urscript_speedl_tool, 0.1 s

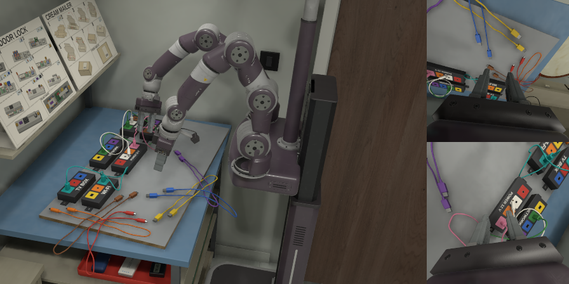R -224 936 1660, -12 92 -38, -82 -30 -48, 36. L -130 879 1328, -23 97 6, -16 2 -99, 36. Base. Camera 1074, 3 51 86, 100 -6 0

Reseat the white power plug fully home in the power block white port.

speedl(in_tool([-0.006, 0.109, 0.135, -0.24, 0.14, 0.28]), a=5) # right
rq_move(156) # right
speedl(in_tool([0.069, 0.087, -0.041, -0.08, -0.06, -0.14]), a=5) # left
rq_move(156) # left
set_base([0.000, 0.000, 0.00])
